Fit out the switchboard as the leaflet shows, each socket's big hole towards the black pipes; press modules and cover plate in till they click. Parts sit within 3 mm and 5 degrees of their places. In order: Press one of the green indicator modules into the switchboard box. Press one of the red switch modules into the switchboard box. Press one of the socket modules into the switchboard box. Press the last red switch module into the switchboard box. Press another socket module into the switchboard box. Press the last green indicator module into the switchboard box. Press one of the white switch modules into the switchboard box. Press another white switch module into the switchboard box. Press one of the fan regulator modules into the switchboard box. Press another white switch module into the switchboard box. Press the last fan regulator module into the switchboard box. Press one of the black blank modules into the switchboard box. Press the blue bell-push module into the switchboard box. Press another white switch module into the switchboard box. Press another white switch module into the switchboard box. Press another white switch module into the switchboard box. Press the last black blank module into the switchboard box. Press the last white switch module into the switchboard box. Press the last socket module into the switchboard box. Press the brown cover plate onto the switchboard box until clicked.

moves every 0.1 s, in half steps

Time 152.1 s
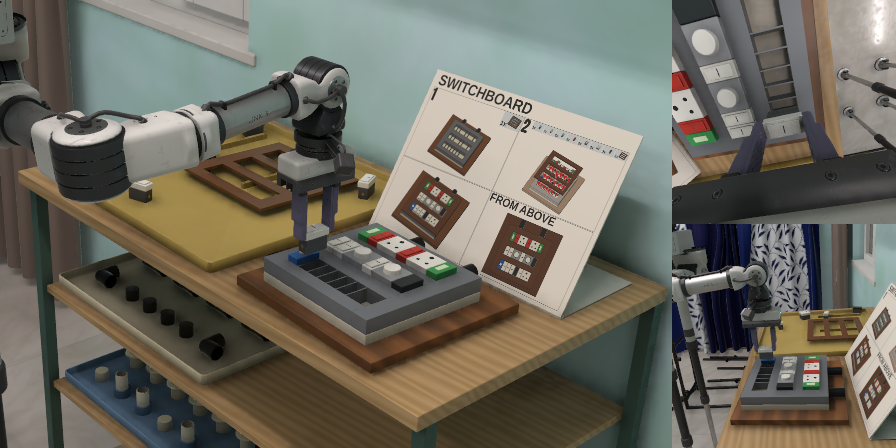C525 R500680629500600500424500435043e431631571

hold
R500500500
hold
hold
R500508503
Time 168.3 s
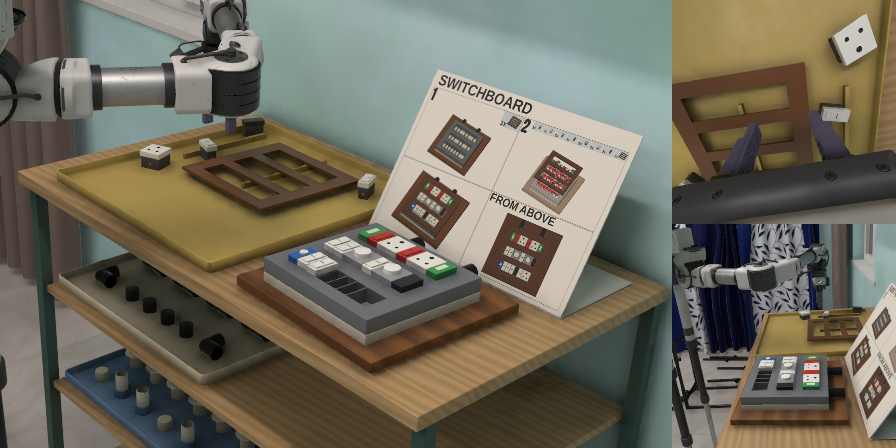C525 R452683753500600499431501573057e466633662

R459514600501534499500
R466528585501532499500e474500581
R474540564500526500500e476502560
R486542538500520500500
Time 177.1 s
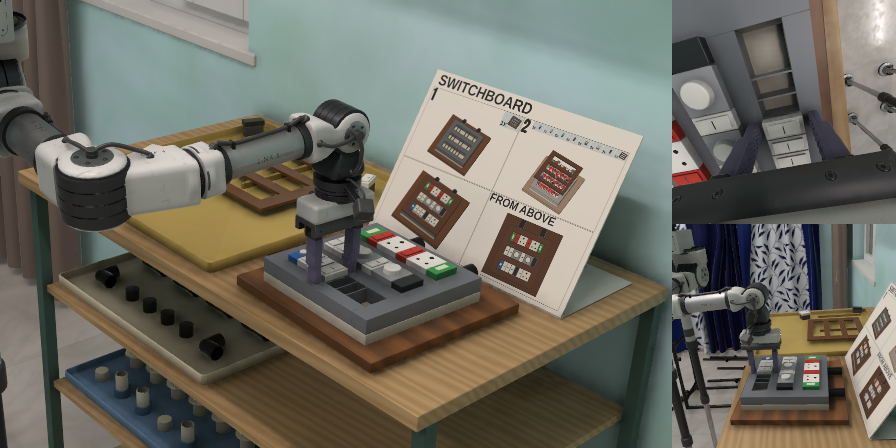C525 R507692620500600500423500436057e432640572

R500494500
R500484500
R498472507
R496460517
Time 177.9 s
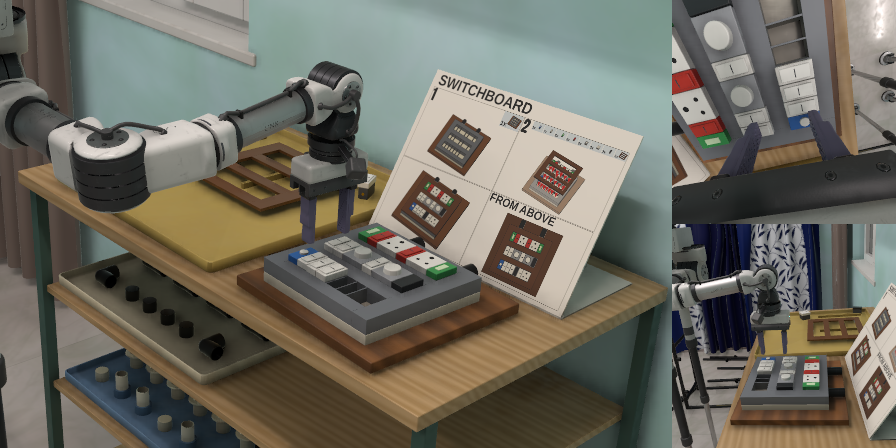C525 R504683637499600501422500438057e437635576

R474500613503504503500e542506540
R475496615504504502500e546502547
R475500615504504502500e546500550
R475502615503504503500e546500553
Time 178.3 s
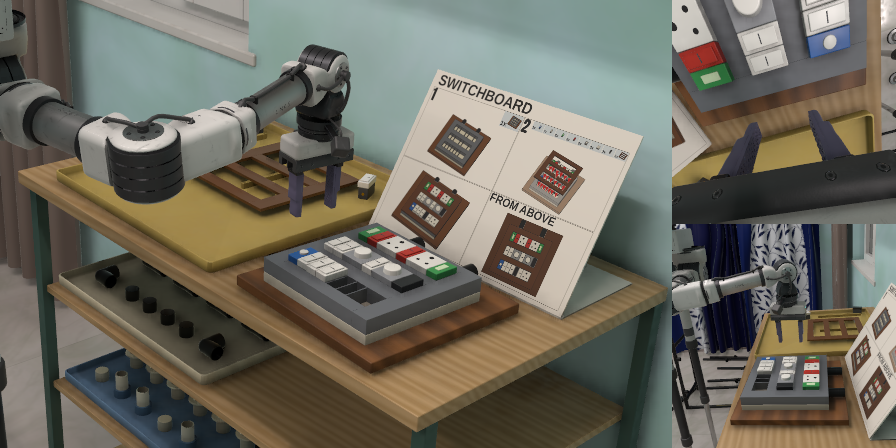C525 R498682661498600503420500440057e446636585

R475498615503504503500
R474500613506502503500
R475498615506502503500
R475502615503504503500e542498576
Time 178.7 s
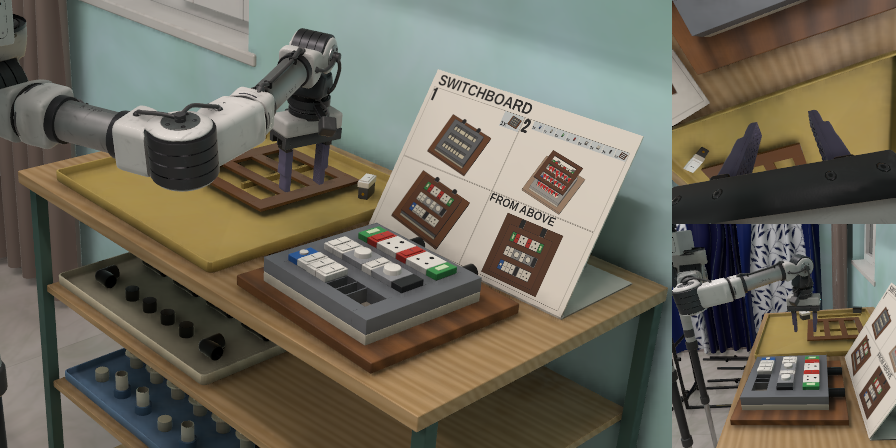C525 R493682685496600506419500442057e456637599

R475502615503504503500e540494583
R474500613504504502500e534500582
R474502613504504502500e530504583
R475500615504504502500e527498589
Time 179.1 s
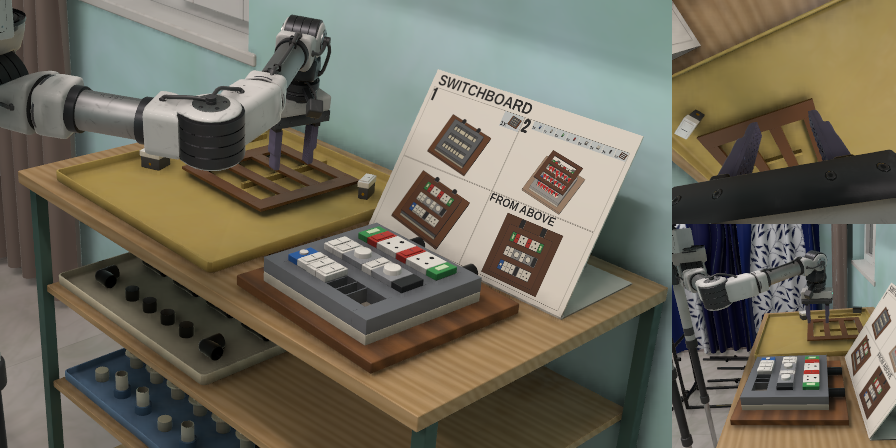C525 R488683709494600508417500444057e464636616

R475500615504504502500e523500593
R472498615504504502500e518498597
R474500613504504502500e513496597
R474502613
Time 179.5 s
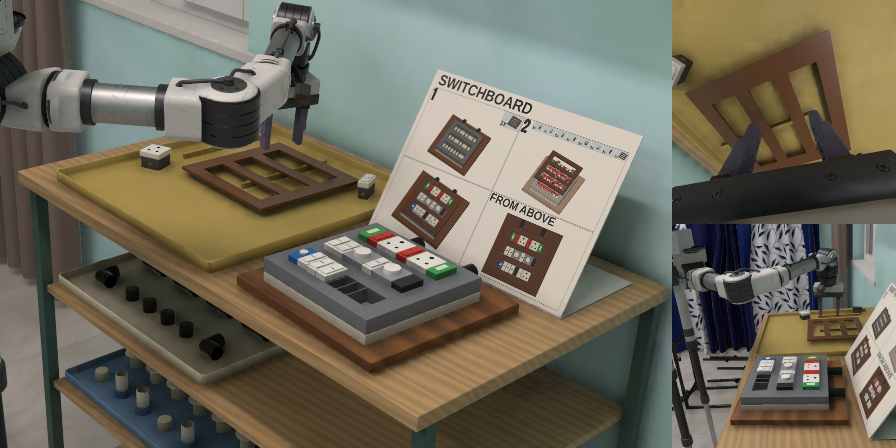C525 R483682733493599510415500447057e468636637

R474500613504502502500
R474502613504504502500
R474500613504504502500e488498600
R474502613504504502500e482492605
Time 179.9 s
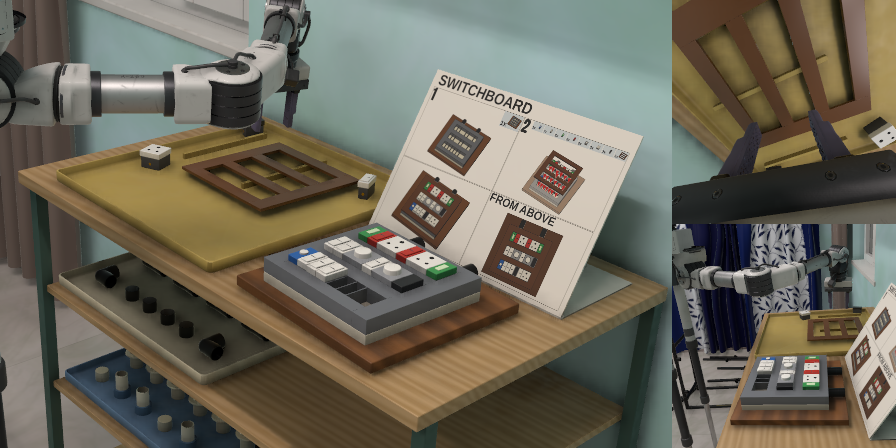C525 R477682757492599513414500449057e467636658

R474502613504504502500e475492606
R474502613504504502500e467494603
R475502612504504502500
R475502612504504502500
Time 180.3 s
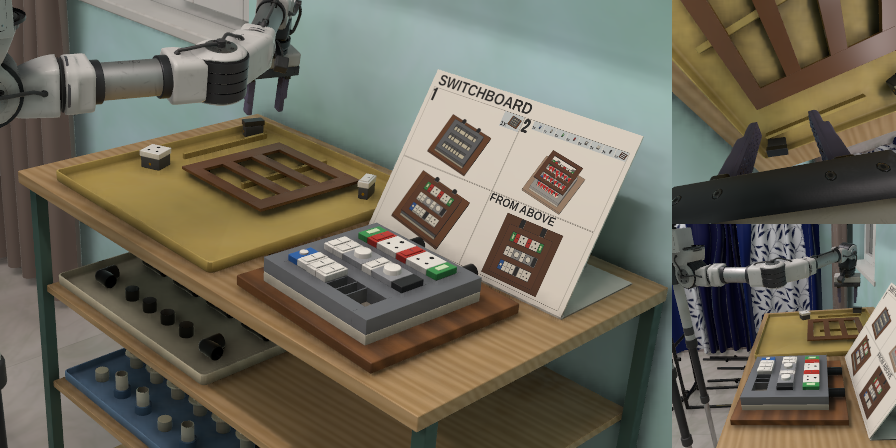C525 R472682781491598516413499451057e460634681

R474508613504504502500
R475514612503504500500
R479524598503504500500
R482538578
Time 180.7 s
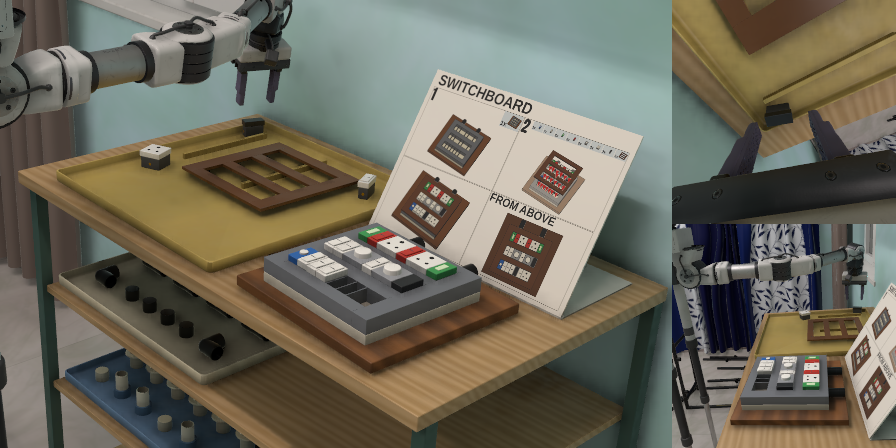C525 R467685803490598518411499453057e443634706

R489542550503502500500
R496536522
R503522506
R504510502
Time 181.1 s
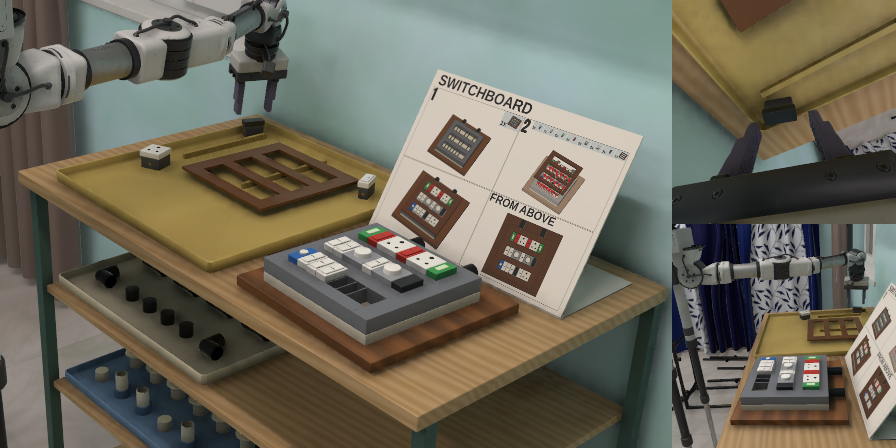C525 R466691808490598519411500454057e433635715

R501502501501500499500
hold
R501500499
hold
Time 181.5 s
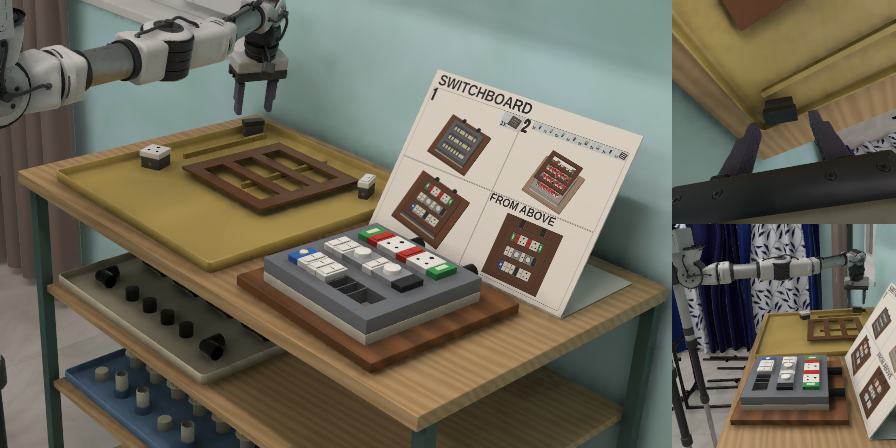C525 R466691808490598519411500454057e434636715

hold
R501504501501502501500
R501506504506502503500
R501508507511502506500
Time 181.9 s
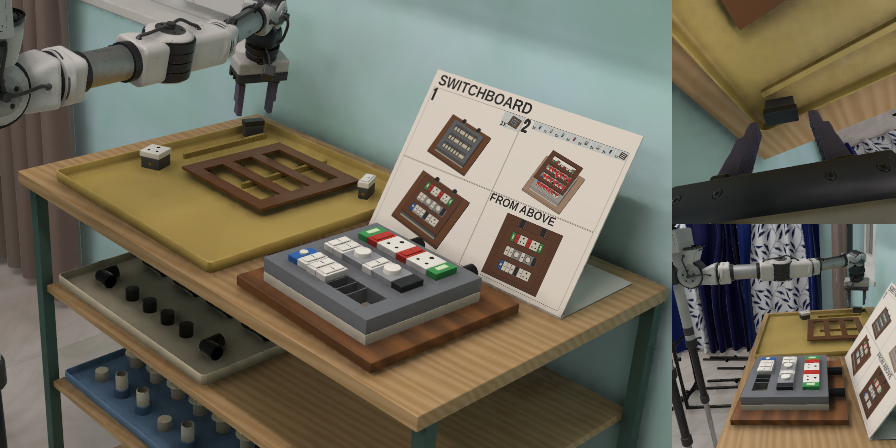C525 R466692808489597522411500455057e434637714

R502506509518502508500
R501506510522504510500
R500508508524506511500e549526453
R500516506517504509500
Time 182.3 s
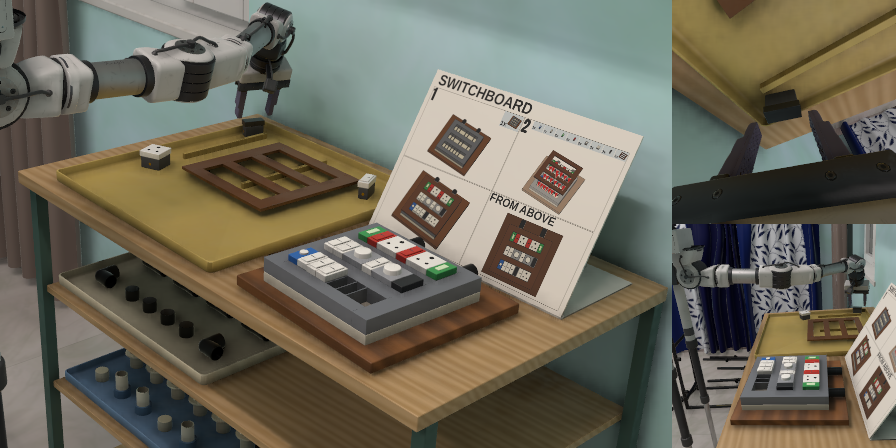C525 R466694810483592536409500458057e443642705

R500524503
R498522504504500502500
R499516501
hold
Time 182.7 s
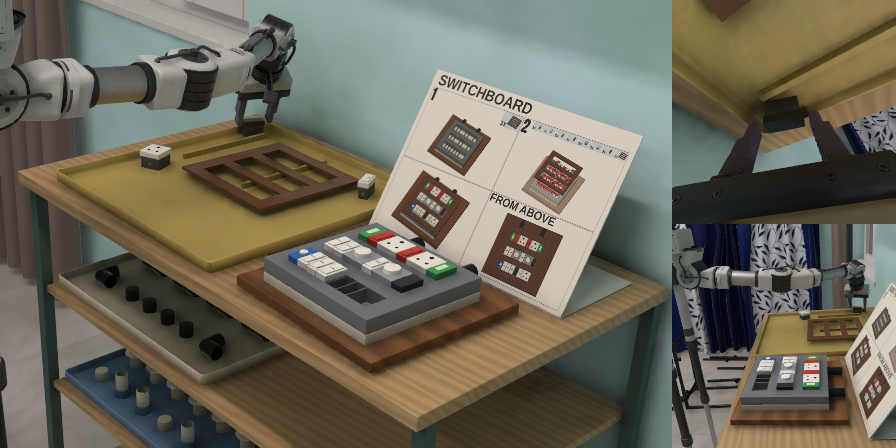C525 R466698810482590539409500458057e445645703

R501502499
hold
R500502500500500500460
R500500500500500500460
R500500500500500500460
hold
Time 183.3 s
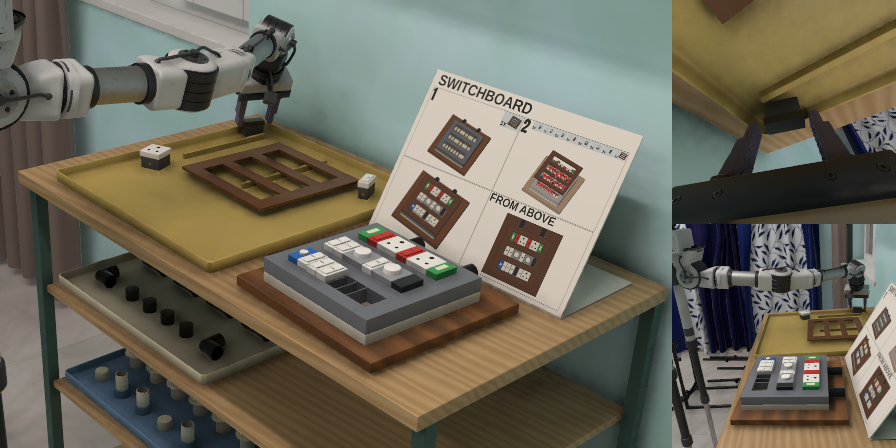C525 R466698810482590539409500458057e445645703

hold
R500500500500500500460
R500500500500500500490
R500500500500500500490
R500494500500500500490
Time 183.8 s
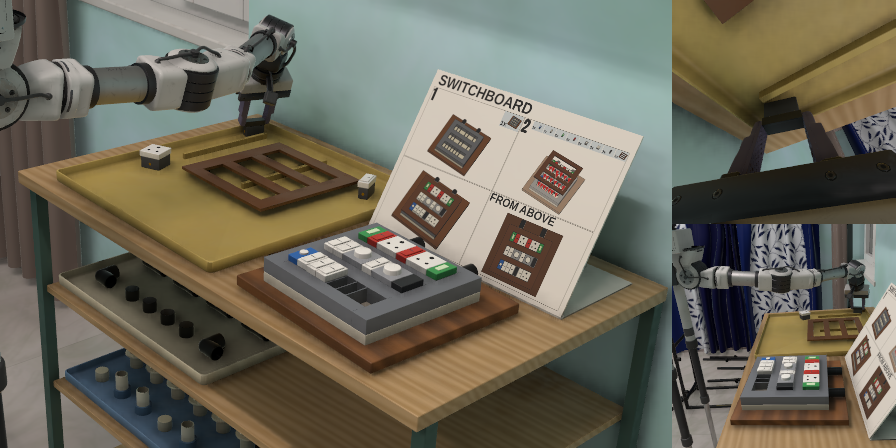C525 R466698810482590539409500458043e445645703

R500486500
R500468500
R500446500
R502428493
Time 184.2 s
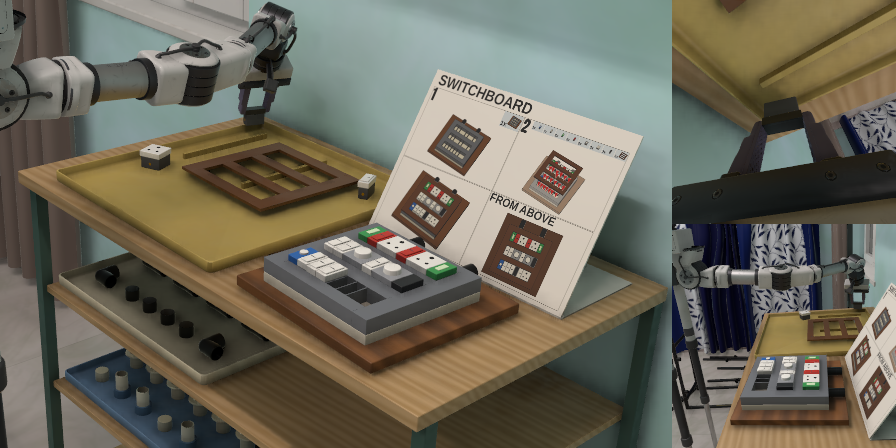C525 R466690810482590539409501458043e445642703

R505422482499498501500
R512430457e536472454
R519448429500496500500e557482423
R526466406e564500398
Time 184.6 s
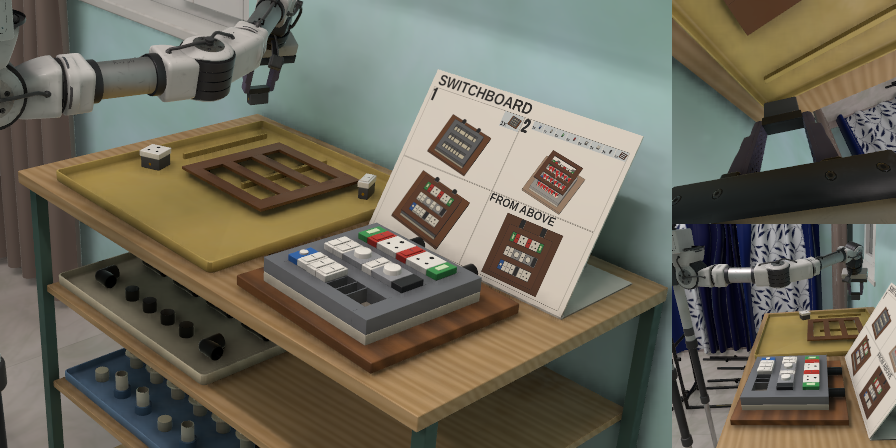C525 R469677799482591538410501456043e453637693

R526484395501496501500e559512392
R525494391500494503500e549512390
R525500391499494501500
R525500391
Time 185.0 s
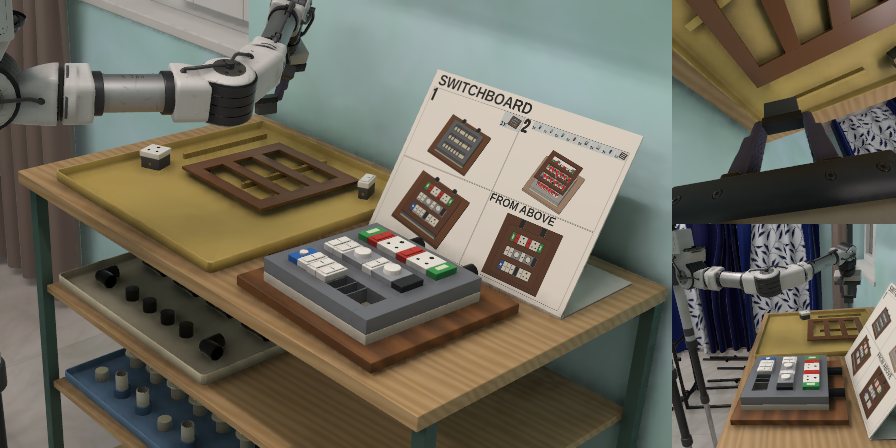C525 R474676777481591538411501454043e464639671

R526500389500496500500
R526500389501494501500e517514400
R526500389e512508403
R526502389499496501500e504510404
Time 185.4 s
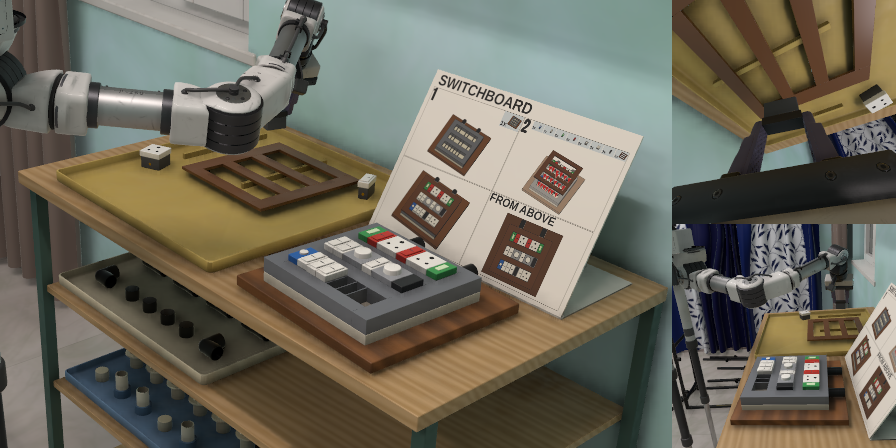C525 R479676753480590538413501451043e467642649

R525502391499494501500e498514409
R525500391e493514409
R526500389500496500500e489512410
R526500389500496500500e484510412
